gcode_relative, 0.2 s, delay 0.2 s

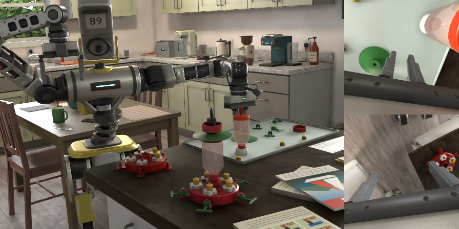R 291 -178 305, 0 0 -100, 0 100 0, 110. L 396 431 80, 7 -1 -100, 13 -99 2, 25. Base. Camera 1742 -346 486, -91 34 -22, 36 93 -5

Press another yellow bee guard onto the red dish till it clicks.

T2 G91 G1 X23.6 Y38.6 Z-4.7 A-0.3 B1.2 C0.0 S24.7
